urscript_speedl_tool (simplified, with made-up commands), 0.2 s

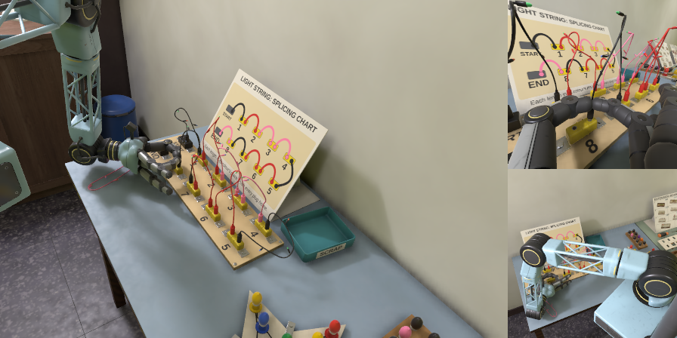R -169 680 908, 100 2 -5, -5 1 -100, 0, tips 0 -11 160, 30 115 164, 0 8 162, -30 117 164. Base. Camera 751, 5 61 79, 100 -9 0

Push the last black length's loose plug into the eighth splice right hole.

speedl(in_tool([-0.019, -0.003, 0.002, 0.00, 0.00, 0.00]), a=5)
rq_move(255)
set_thumb([0.000, 0.000, 0.000])
set_index([0.000, -0.006, 0.007])
set_middle([0.000, -0.012, -0.005])
set_ring([0.000, -0.005, 0.003])
set_base([0.000, 0.000, 0.00])
